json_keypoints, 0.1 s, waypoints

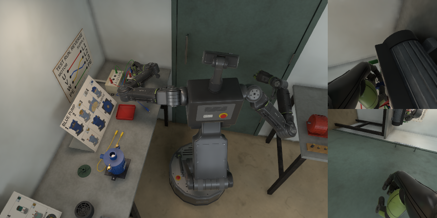R 360 -424 965, 82 -31 -48, 35 94 0, 8, tips 17 31 106, 18 64 108, 7 43 74, -10 41 66, -22 39 59. L 463 507 954, -14 86 -49, -98 -18 -4, 1, tips 15 -36 106, 19 -59 107, 7 -45 63, -10 -43 55, -22 -42 50. Base. Camera -849 276 2220, 61 0 -80, -4 -100 -3
{"right": {"points": [260.8, -387.1, 1022.4, 354.9, -437.0, 965.4, 364.6, -411.0, 965.4], "thumb": [16.9, 30.6, 106.0], "index": [17.6, 63.6, 107.8], "middle": [6.6, 43.1, 73.7], "ring": [-10.0, 40.7, 65.5], "little": [-21.6, 38.7, 59.5]}, "left": {"points": [479.6, 403.7, 1013.1, 452.4, 505.1, 953.9, 472.9, 508.8, 954.6], "thumb": [15.5, -36.3, 105.7], "index": [19.2, -59.0, 107.2], "middle": [6.7, -45.2, 62.7], "ring": [-10.0, -43.3, 55.2], "little": [-21.9, -42.0, 50.2]}, "base": [0.0, 0.0, 0.000]}

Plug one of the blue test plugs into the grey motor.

{"right": {"points": [261.2, -385.7, 1022.1, 355.2, -436.3, 965.6, 364.9, -410.7, 965.5], "thumb": [16.0, 31.0, 106.2], "index": [17.4, 63.5, 107.8], "middle": [6.6, 43.3, 73.4], "ring": [-10.1, 40.7, 63.7], "little": [-21.4, 38.6, 59.6]}, "left": {"points": [480.3, 403.8, 1010.8, 452.8, 505.1, 951.8, 472.4, 508.9, 952.5], "thumb": [15.7, -35.2, 105.8], "index": [19.5, -59.9, 107.2], "middle": [6.8, -44.8, 62.3], "ring": [-10.1, -43.4, 55.1], "little": [-22.2, -41.9, 50.0]}}
